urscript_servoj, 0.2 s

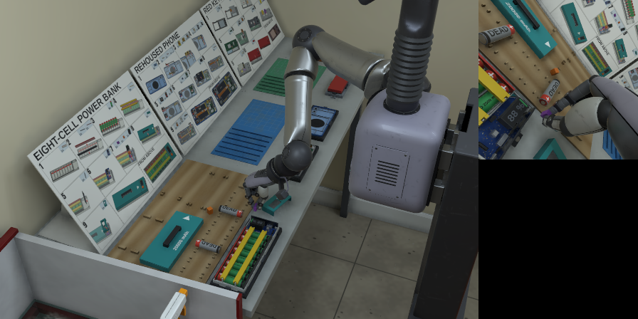R joints 98 30 48 136 30 77 -56, 363 -34 54, 0 0 -100, 100 -2 0, 0, tips 12 32 105, 13 47 106, 5 38 54, -8 36 48. Torso joints 826. Base. Camera -64 1010 1065, 33 -72 -61, -92 -40 -1
servoj([1.7178, 0.5299, 0.8293, 2.3676, 0.5302, 1.3374, -0.9716])
rq_move(255)
set_thumb([0.012, 0.032, 0.105])
set_index([0.013, 0.047, 0.106])
set_middle([0.005, 0.038, 0.054])
set_ring([-0.008, 0.036, 0.048])
set_torso([0.826])
set_base([0.000, 0.000, 0.0000])

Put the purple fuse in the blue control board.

servoj([1.6246, 0.3887, 0.8700, 2.4286, 0.5247, 1.5100, -0.8493])
set_thumb([0.013, 0.042, 0.102])
set_index([0.015, 0.037, 0.103])
set_middle([0.005, 0.037, 0.054])
set_ring([-0.008, 0.035, 0.049])
